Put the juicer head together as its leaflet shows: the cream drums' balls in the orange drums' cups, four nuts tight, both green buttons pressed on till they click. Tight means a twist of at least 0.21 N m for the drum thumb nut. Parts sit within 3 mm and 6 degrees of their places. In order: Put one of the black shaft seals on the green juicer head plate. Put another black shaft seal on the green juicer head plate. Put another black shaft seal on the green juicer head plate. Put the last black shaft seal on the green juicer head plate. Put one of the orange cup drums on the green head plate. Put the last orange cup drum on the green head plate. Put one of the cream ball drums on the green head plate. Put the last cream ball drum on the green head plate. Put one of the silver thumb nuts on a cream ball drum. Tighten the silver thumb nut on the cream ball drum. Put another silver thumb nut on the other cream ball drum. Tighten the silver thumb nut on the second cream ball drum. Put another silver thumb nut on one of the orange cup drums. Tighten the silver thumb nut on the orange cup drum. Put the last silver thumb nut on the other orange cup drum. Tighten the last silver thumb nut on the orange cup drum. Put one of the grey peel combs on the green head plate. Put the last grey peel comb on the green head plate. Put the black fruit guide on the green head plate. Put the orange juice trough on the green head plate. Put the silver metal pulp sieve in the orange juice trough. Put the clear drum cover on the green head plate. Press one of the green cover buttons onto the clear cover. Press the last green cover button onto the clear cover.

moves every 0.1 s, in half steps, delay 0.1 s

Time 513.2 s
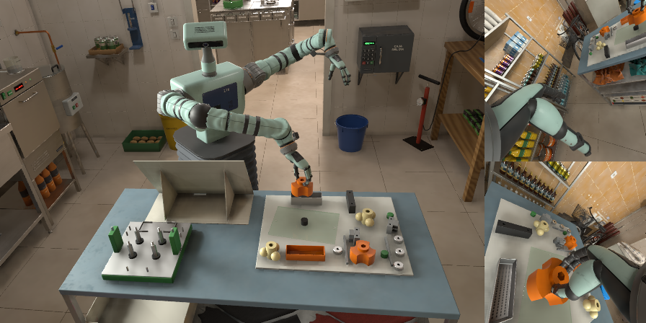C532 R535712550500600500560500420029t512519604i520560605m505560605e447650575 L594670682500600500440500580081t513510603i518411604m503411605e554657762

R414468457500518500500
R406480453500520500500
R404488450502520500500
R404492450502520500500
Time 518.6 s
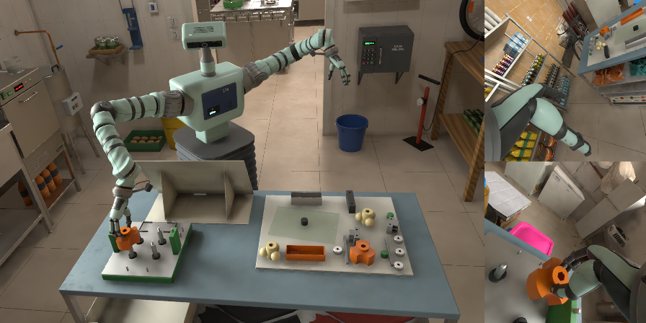C532 R381714500501600500457501410029t512519604i519560605m505559605e357644583 L593670682500600500440500580081t513510603i518411604m503411605e555657762

R498508502
R500506502
R500506502
R498506502
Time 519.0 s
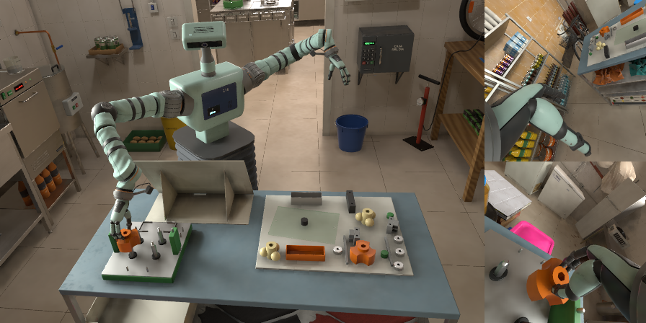C532 R381717500501600500457501410029t511519604i519560605m505560605e358644582 L593670682500600500440500580081t513510603i518411604m503411605e555657762

R498506502
hold
hold
R500498504t503523493m500489496
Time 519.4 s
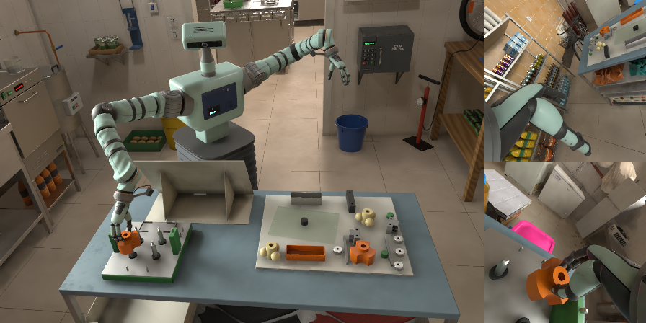C532 R381719500501600500457501410029t511519604i519560605m505560605e358645582 L593670682500600500440500580081t513510603i518411604m503411605e555657762

R500506504
R500514502
R500520502500498500500
R500524502500496500500
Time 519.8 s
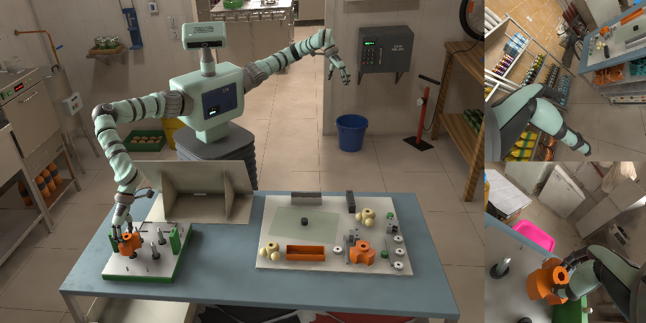C532 R381721500501600500457500410029t511519604i519560605m505560605e359645581 L593670682500600500440500580081t513510603i518411604m503411605e555657762

R500522502500496500500
R498518504500494500500e508500492
R498514504
R500508502500496500500
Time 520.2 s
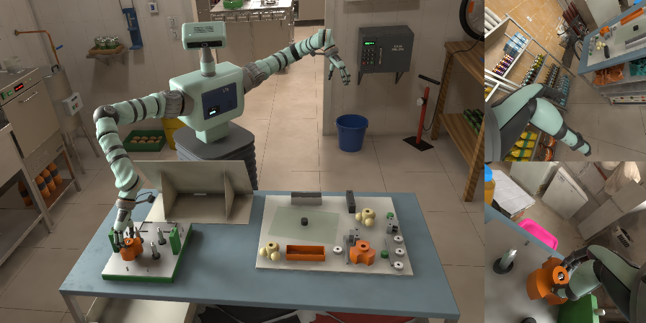C532 R381727500501600500461501408029t512519604i519561605m505560605e360647580 L593669682500600500440500580081t513510603i518411604m503411605e555657762

R498506502
R498502504
hold
hold
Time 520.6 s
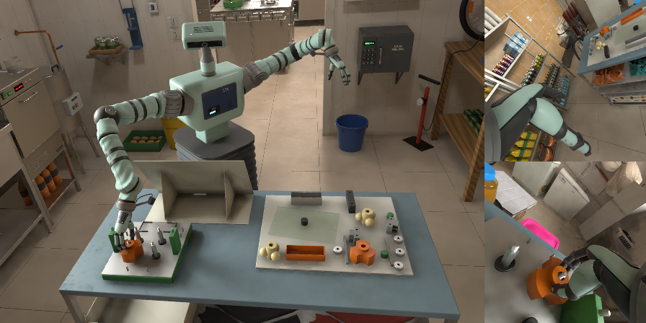C532 R381729500501600500462501408029t512519604i519561605m505560605e361647579 L593670682500600500440500580081t513510603i518411604m503411605e554657762

Rt501517495i499490497m500492497
Rt500506499i500497499m500497499
Rt500499500i500501500m500501500
R500498502t500499500i500501500m500501500
R500498502t500498500i500502500m500502500
Rt500498500i500502500m500502500
Rt500494500i500505500m500505500
Rt500493500i500507500m500506500
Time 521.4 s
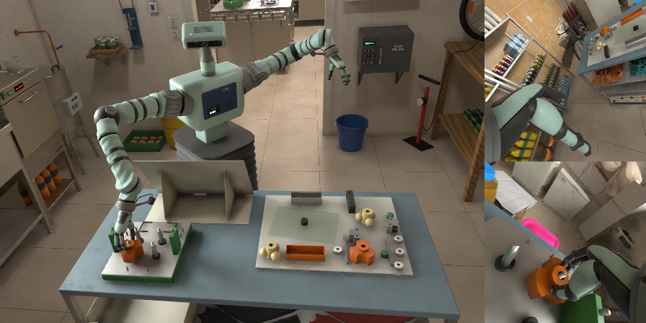C532 R381729500501600500462501408034t512516604i520564605m505562605e361647579 L593670682500600500440500580081t513510603i518411604m503411605e555657762

Rt500495500i500504500
hold
R500492502
R498470502
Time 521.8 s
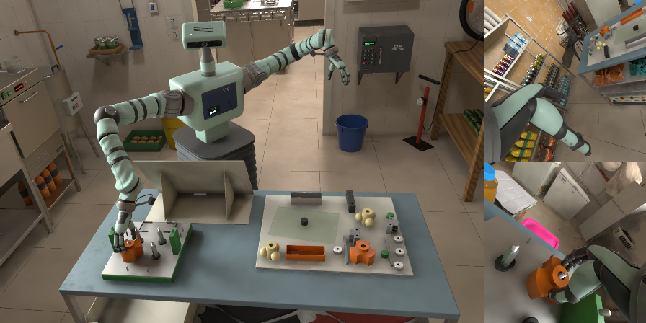C532 R381729500501600500462501408046t512510605i520569605m505568605e361647579 L593670682500600500440500580081t513510603i518411604m503411605e555657762

R498448502
R498436502
R500434502
R500446502
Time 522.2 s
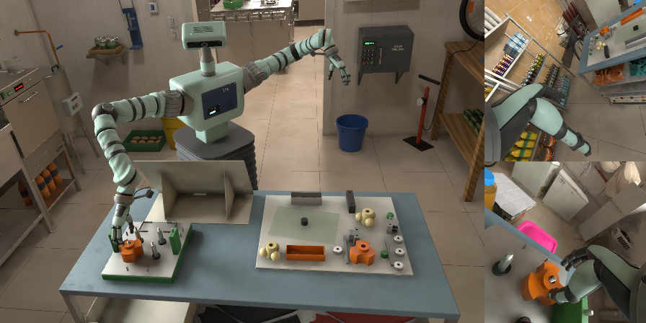C532 R381720500501600500462501408046t512510605i520569605m505568605e358645582 L593670682500600500440500580081t513510603i518411604m503411605e554657762

R500460502
R500478500
hold
hold
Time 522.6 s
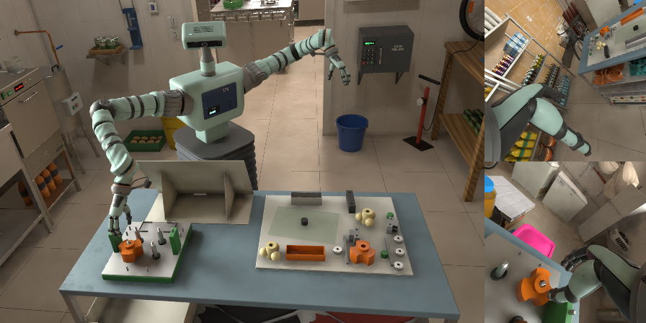C532 R381712500501600500462501408046t512510605i520569605m505568605e357643584 L593670682500600500440500580081t513510603i518411604m503411605e555657762

hold
B501500501
B507505508
B518515521
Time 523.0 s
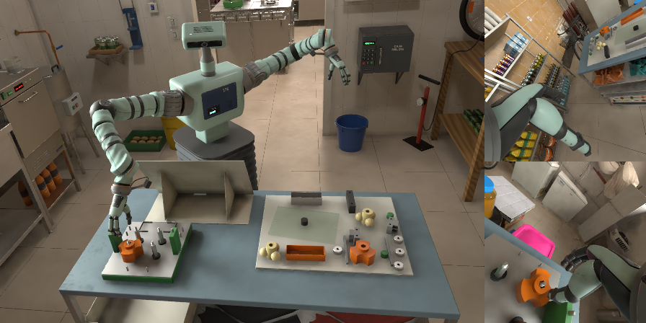C532 R382712499501600500462501407046t512510605i520569605m505568605e357643584 L593669682500600500440500580081t513510603i518411604m503411605e555657762

R508496500 B529524534
B536530542
B539532544
B536530541
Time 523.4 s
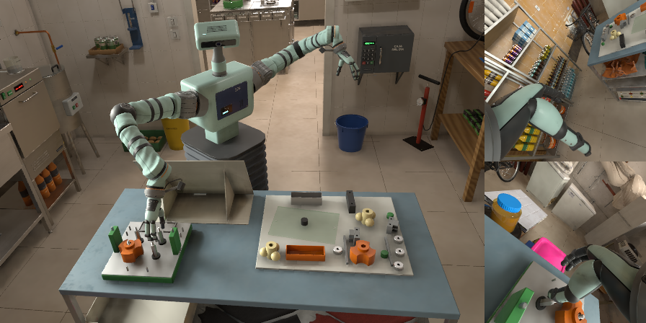C532 R419712490501600500472501404046t512510605i520569605m505568605e381643573 L610670694500600500432500573081t513510603i518411604m503411605e561657769

B527523532
R480496506498500498500 B515513519
B509505510
B515503514
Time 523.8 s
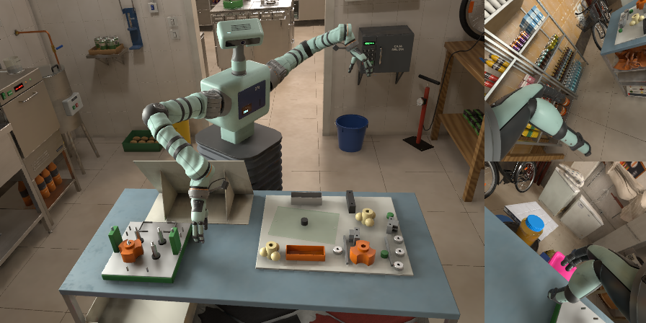C532 R449711486500600500480500402046t512510605i520569605m505568605e406643565 L623671705499600499426500567081t513510603i518411604m503411605e567657777

B529507526
B542511536
B549513542
B550513543
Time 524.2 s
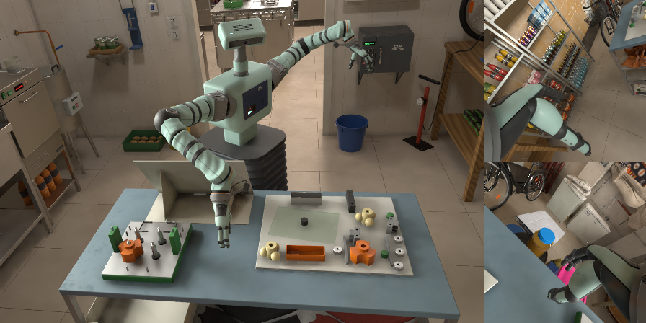C532 R475712477502600500489501401046t512510605i520569605m505568605e426643553 L629669711501600500420501560081t513510603i518411604m503411605e571656777

B543511538
B531508528
B516504515
hold
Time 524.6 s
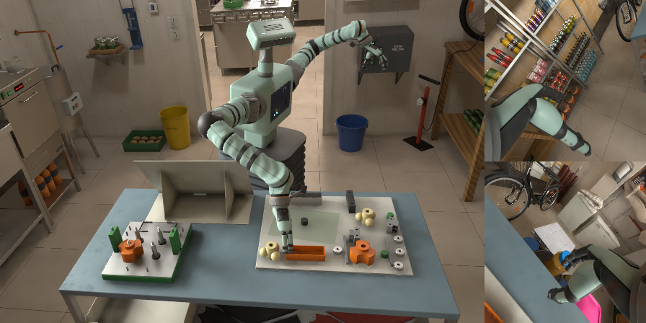C532 R515712470500600500499500400046t512510605i520569605m505568605e456643541 L645671718500600500415500552081t513510603i518411604m503411605e576657779

hold
hold
hold
hold
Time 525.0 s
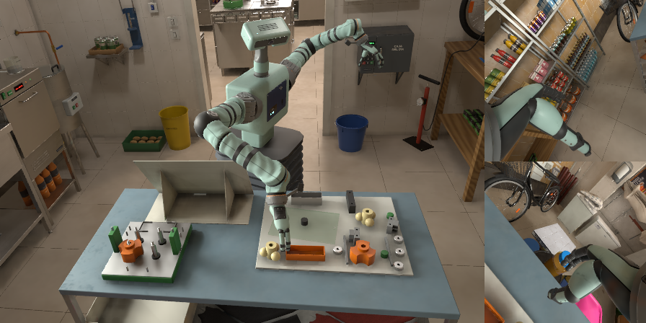C532 R512711471502600500499500400046t512510605i520569605m505568605e459643540 L641669720501600499414501552081t513510603i518411604m503411605e576657779

hold
hold
hold
hold
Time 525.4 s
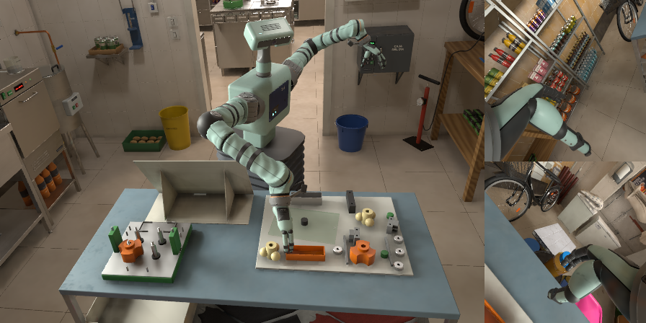C532 R514712471501600500499500400046t512510605i520569605m505568605e459643540 L643670719500600500414500552081t513510603i518411604m503411605e576657779

hold
E488500
E462500
E429500
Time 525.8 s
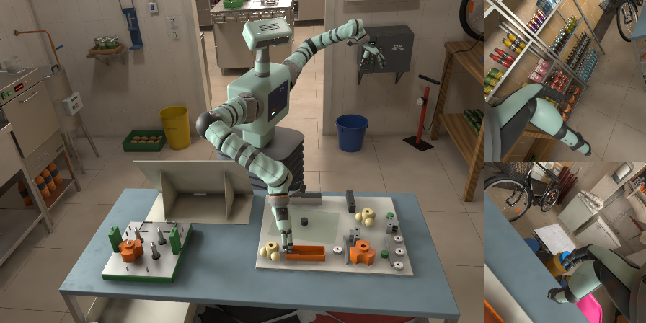C532 R513712471501600500499500400046t512510605i520569605m505568605e459643540 L643670719500600500414500552081t513510603i518411604m503411605e576657779

E402500
E391500
E400500
E427500
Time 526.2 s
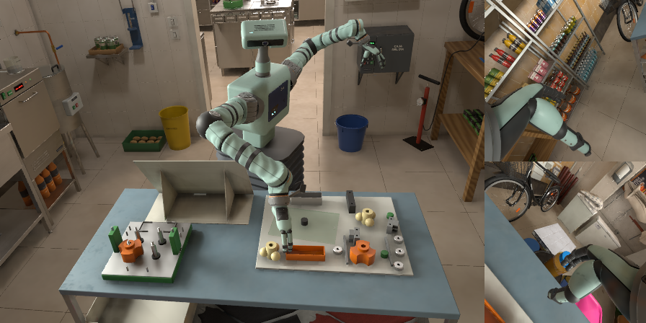C532 R513712471501600500499500400046t512510605i520569605m505568605e459643540 L642669719500600500414500552081t513510603i518411604m503411605e576657779

hold
hold
hold
hold
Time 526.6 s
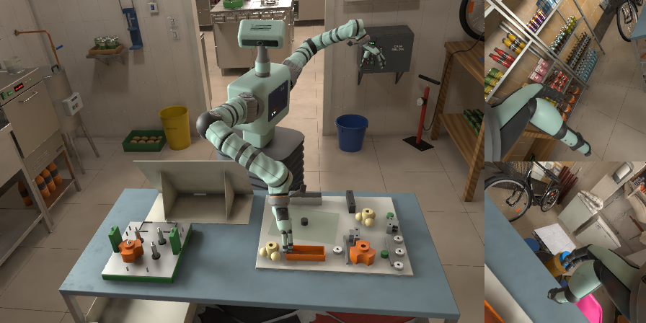C532 R514712471501600500499500400046t512510605i520569605m505568605e459643540 L643670719500600500414500552081t513510603i518411604m503411605e576657779

hold
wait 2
R522502506
R546506513500502500500
R565508517
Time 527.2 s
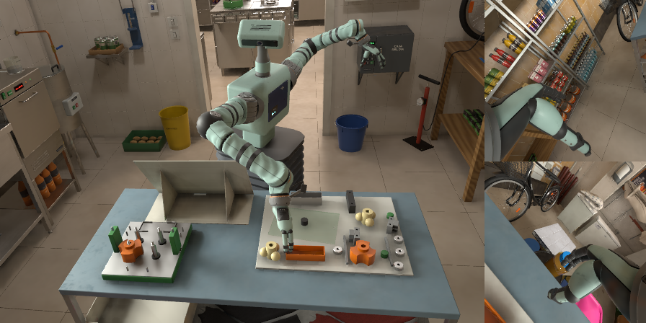C532 R515712471501600500499500400046t512510605i520569605m505568605e461643539 L642670719500600500414500552081t513510603i518411604m503411605e576657779

R578510521500502500500
R588512522500504500500
R593514525
R591514526498502500500
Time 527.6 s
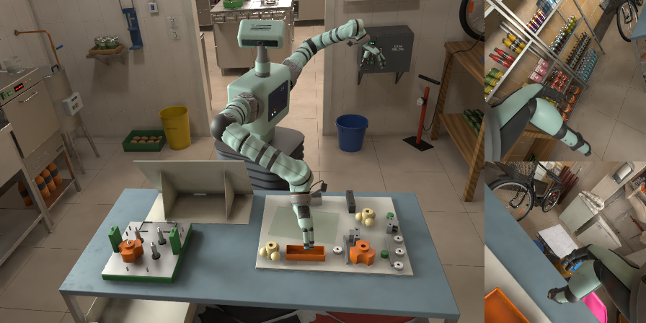C532 R529715474501600500497501400046t512510605i520569605m505568605e473644536 L643670719500600500414500552081t513510603i518411604m503411605e576657779

R591514524498502500500
R593514524500504500500
R593514524
R586514523500502500500
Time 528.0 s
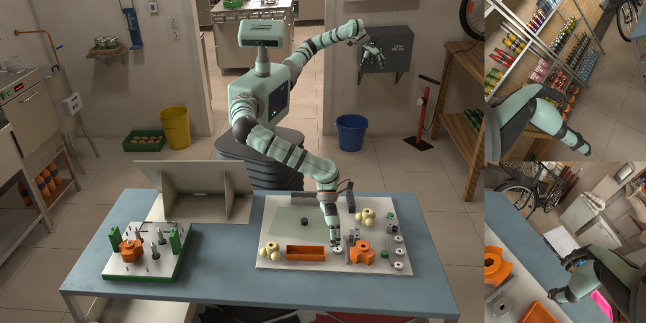C532 R550718480500600500495500400046t512510605i520569605m505568605e491647534 L643670719500600500414500552081t513510603i518411604m503411605e576657779

R578514521498502500500
R565514517
R552514514500502498500
R535514511500502498500
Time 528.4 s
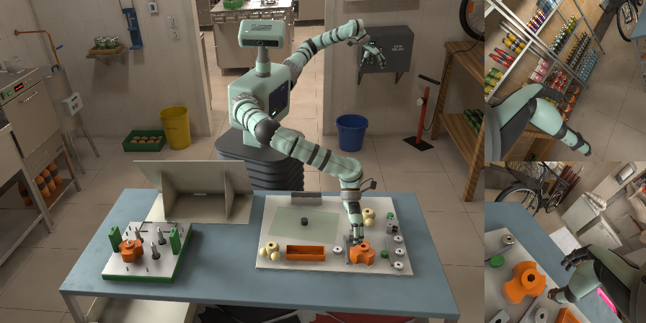C532 R569722484500600500493500400046t512510605i520569605m505568605e507652536 L643670719500600500414500552081t513510603i518411604m503411605e576657779

R522514506
R509510502
R500506502
hold
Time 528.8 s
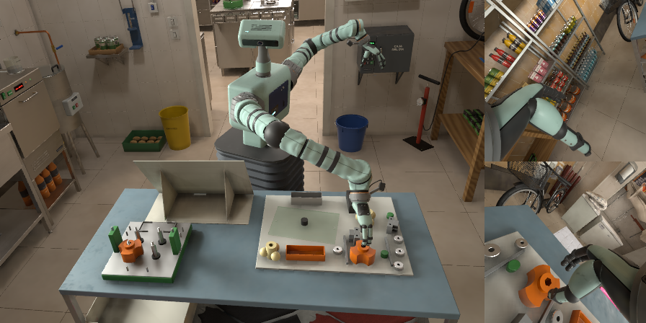C532 R577726486500600500492500400046t512510605i520569605m505568605e514656538 L643670719500600500414500552081t513510603i518411604m503411605e576657779

hold
hold
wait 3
R498512500
R498528500
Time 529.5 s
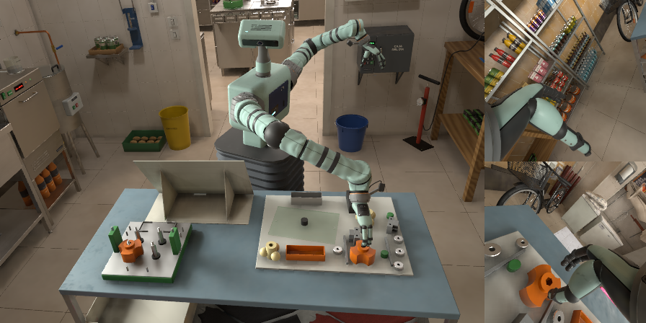C532 R577727486500600500492500400046t512510605i520569605m505568605e514656538 L643670719500600500414500552081t513510603i518411604m503411605e576657779

R498534500
R498530500
R496524501
R496516501
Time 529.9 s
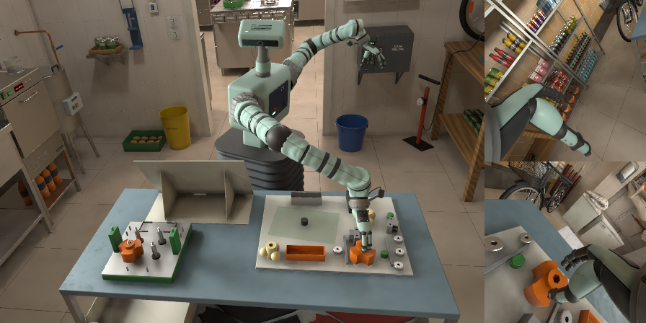C532 R577734486500600500492500400046t512510605i520569605m505568605e515660538 L643670719500600500414500552081t513510603i518411604m503411605e576657779

R498508500
hold
hold
Rt500504500i500497500m500497500
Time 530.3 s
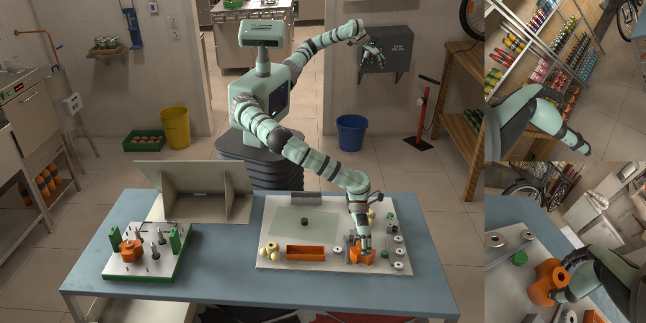C532 R577736486500600500492500400046t512510605i520569605m505568605e516662539 L643670719500600500414500552081t513510603i518411604m503411605e576657779

Rt500506500i500495500m500495500
Rt500506500i500495500
Rt500505500i500495500m500495500
Rt500504500i500495500m500495500
Rt500501500i500495500m500495500
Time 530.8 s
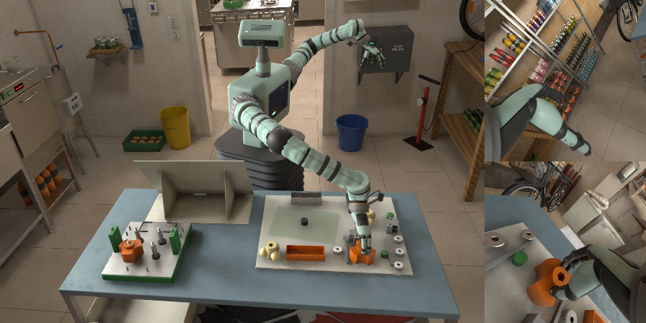C532 R577736486500600500492500400035t512516605i520564605m505563605e516662539 L643670719500600500414500552081t513510603i518411604m503411605e576657779

Rt500499500i500498500m501498500
Rt501509498i500497499m500497498
Rt502520495i499494498m500493497
Rt502526492i499490497m500490496
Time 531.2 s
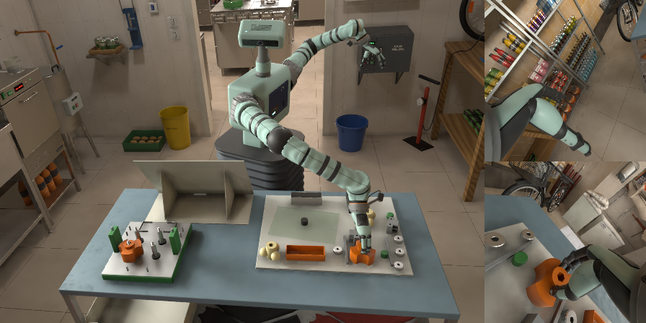C532 R577736486500600500492500400032t512516605i520560605m505560605e516662539 L643670719500600500414500552081t513510603i518411604m503411605e576657779

Rt502524493
Ri499488498m500488497
hold
R496490503
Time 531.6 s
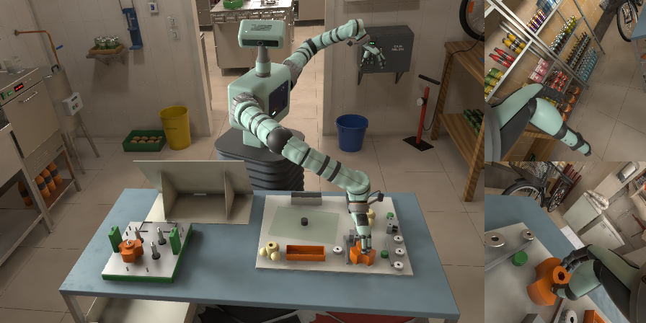C532 R577737486500600500492500400029t513519604i520561605m506560605e516662539 L643670719500600500414500552081t513510603i518411604m503411605e576657779

R496484503
R498478500
R498476500
R498472500
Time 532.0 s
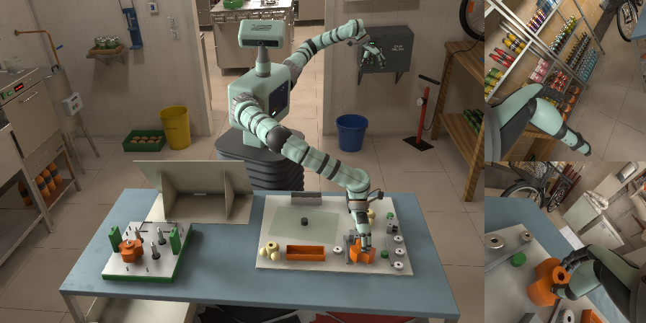C532 R577735486500600500492500400029t513519604i520560605m506560605e515660538 L643670719500600500414500552081t513510603i518411604m503411605e576657779

R498474500
R496484501
R498492500
hold
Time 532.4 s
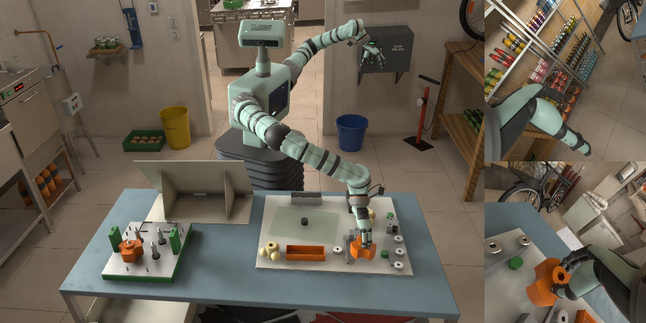C532 R577730486500600500492500400029t513519604i520560605m506560605e514658538 L643670719500600500414500552081t513510603i518411604m503411605e576657779

hold
R476486503500504500500
R450476504498508500500
R426474505500512500500
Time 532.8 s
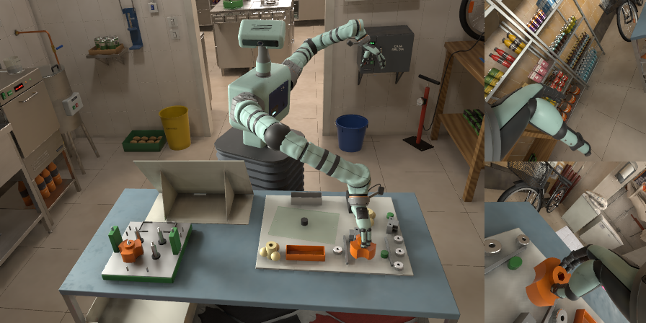C532 R576730486500600500492500400029t513519604i520560605m506560605e513657538 L643670719500600500414500552081t513510603i518411604m503411605e576657779

R409474505500516500500
R399476505500520502500
R397478505502522502500
R395480506502520502500
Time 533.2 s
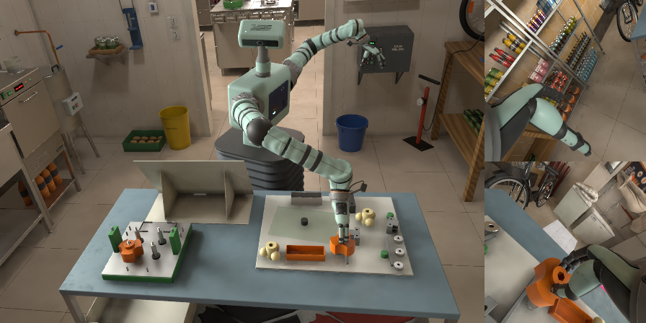C532 R557724487500600499480499402028t513519604i520560605m506560605e497649535 L642670719500600500414500552081t513510603i518411604m503411605e576657779

R395478506500520502500
R395478506500520502500
R395478508500520500500
R399480507500520500500
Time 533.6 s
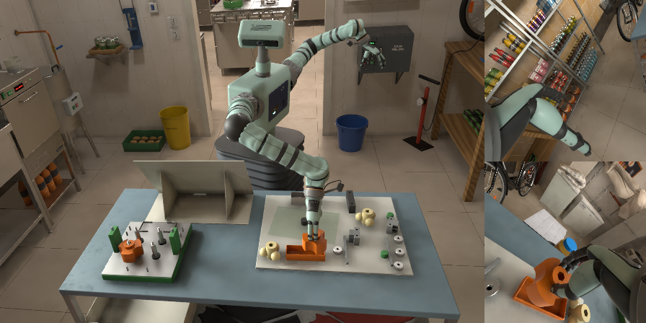C532 R537721488500600499467499406028t513519604i520560605m506560605e479644535 L643670719500600500414500552081t513510603i518411604m503411605e576657779

R405482506500520502500
R419482505500516502500
R434484506502512502500
R450488504502510502500
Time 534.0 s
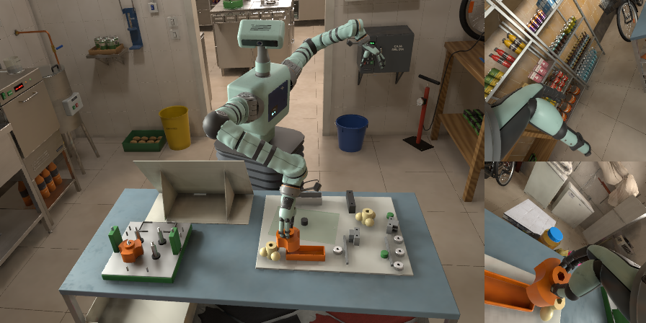C532 R515717489500600499453499412028t513519604i520560605m506560605e463642538 L642669719500600500414500552081t513510603i518411604m503411605e576657779

R464490503500508500500
R480492502
R492496502
hold
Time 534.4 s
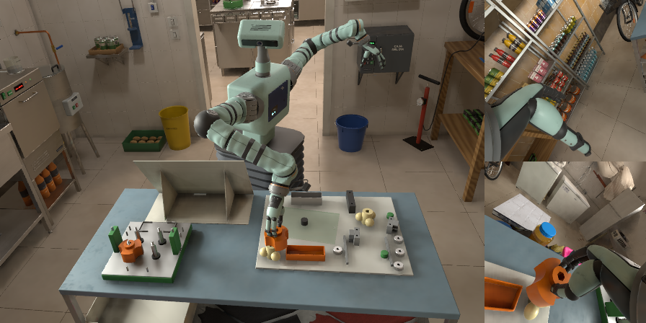C532 R507715489500600499448499414028t513519604i520560605m506560605e457642541 L643670719500600500414500552081t513510603i518411604m503411605e576657779

hold
hold
B492497500
B479491500
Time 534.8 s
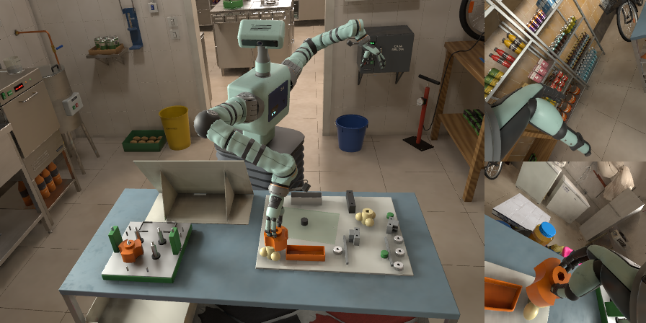C532 R507716489500600499448499414028t513519604i520560605m506560605e457642541 L643670719500600500414500552081t513510603i518411604m503411605e576657779

Rt503523493m499488495 B465485501
B456481501
B451479500
B453480500
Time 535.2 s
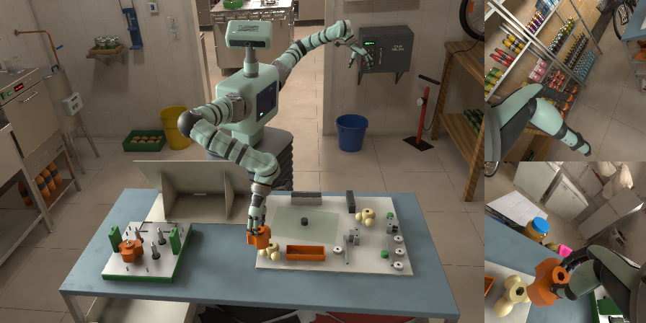C532 R489715492500600499448499414028t514519604i520560605m505559605e441642543 L625670722500600500414500552081t513510603i518411604m503411605e561658782

B460483501
B471488501
B485494500
hold
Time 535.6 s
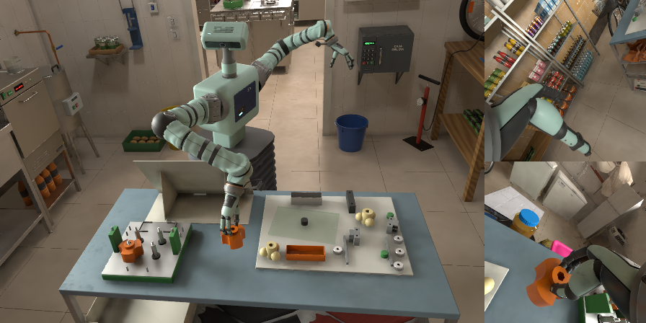C532 R472715494501600499448499414028t514519604i520560605m505559605e424642545 L606668724501600500414501552081t513510603i518411604m503411605e542657784

hold
hold
hold
hold
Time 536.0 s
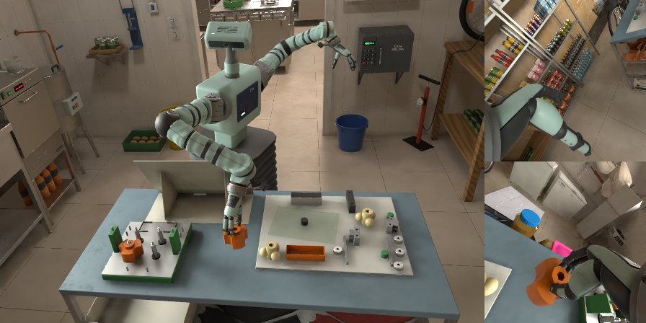C532 R474716494499600499449499414028t514519604i520560605m505559605e423642546 L609670724500600500414500552081t513510603i518411604m503411605e541657784

hold
hold
hold
hold
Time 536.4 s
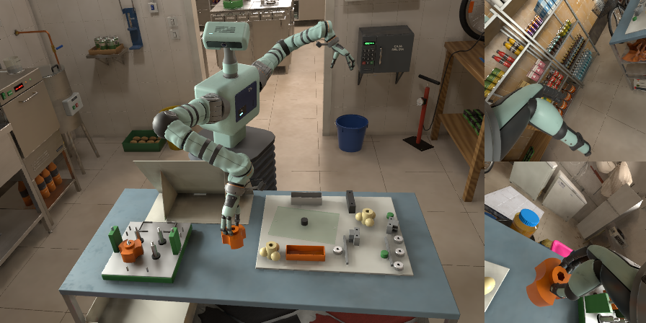C532 R472716494500600499448499414028t514519604i520560605m505559605e423642546 L607669724500600500414500552081t513510603i518411604m503411605e541657784

R484490481500502500500
R465486460500506500500
R449482443500510500500t501523493m500490496
R441480431498510500500
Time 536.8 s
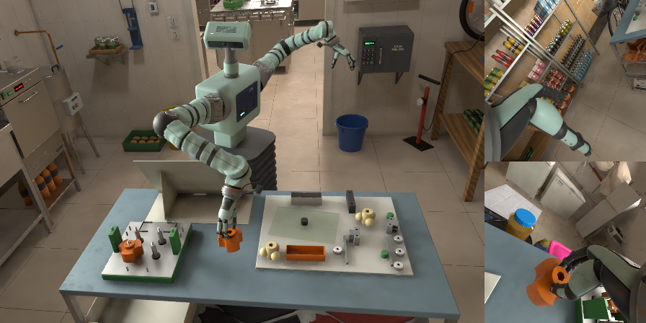C532 R469714490500600499447499415028t514519604i520560605m505559605e422642546 L608670724500600500414500552081t513510603i518411604m503411605e541657784

R437478423498510500500
R436476419498512500500
R436476417498512500500
R434474420498512500500
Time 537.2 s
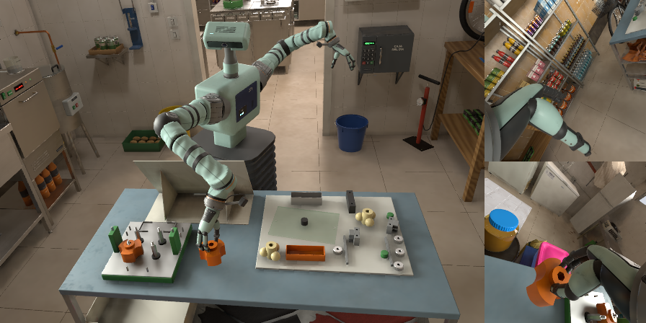C532 R454710470500600500438500421028t513519604i520560605m505559605e423643545 L608670724500600500414500552081t513510603i518411604m503411605e541657784

R426472429498512500500
R419470443496512501500
R412468477496512501500
R409466515498512502500
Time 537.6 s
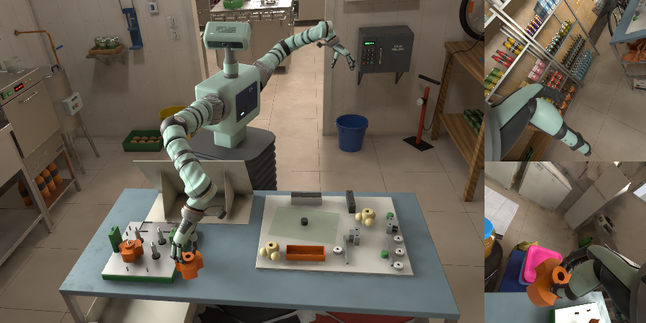C532 R438705456500600499431499427028t513519604i520560605m505559605e429645543 L608669724500600500414500552081t513510603i518411604m503411605e541657784

R419468551498512502500
R430472576498512500500
R439474588500512500500e405496563
R443476591502514500500
